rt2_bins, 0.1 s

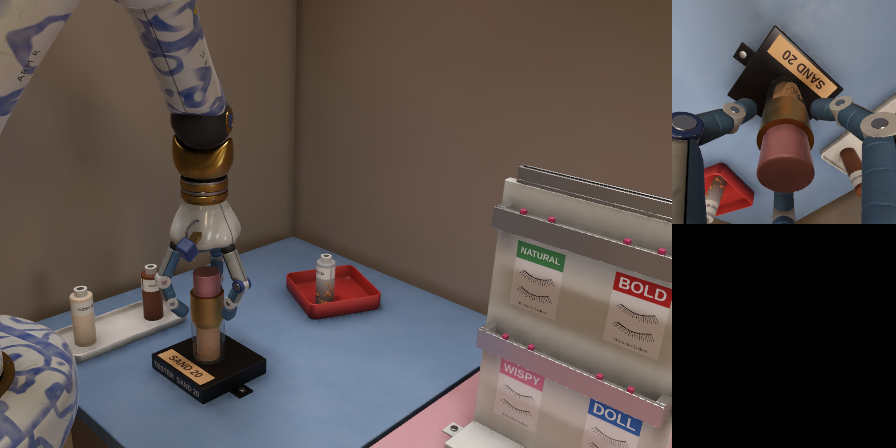R 387 -102 108, 0 0 -100, 13 99 0, 54, tips 0 -35 146, 30 17 146, -31 17 147. Base. Camera -290 -610 543, 85 40 -35, 44 -90 4

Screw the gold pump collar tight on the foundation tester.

0 128 128 128 128 128 169 157 128 128 128 128 128 128 128 128 128 128 128 128
